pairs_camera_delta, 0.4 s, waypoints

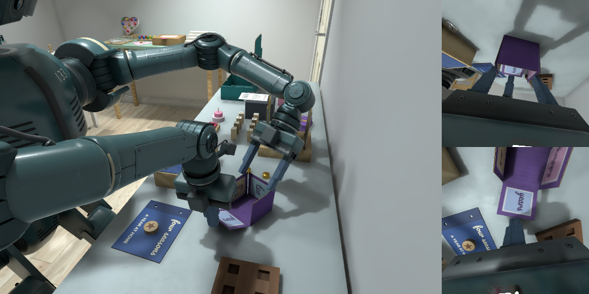R -16 154 577, 13 80 59, 92 13 -38, 0. L 84 69 635, -47 88 2, 67 37 -64, 76. Base. Camera 470, -2 -86 -51

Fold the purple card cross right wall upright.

R: position x=+38 y=-30 z=+23 rotation rx=+11.8 ry=+6.4 rz=-11.2 | L: position x=-1 y=+5 z=+2 rotation rx=-0.1 ry=+0.2 rz=-0.1 | base forward=+0 left=+0 turn_left=+0.0
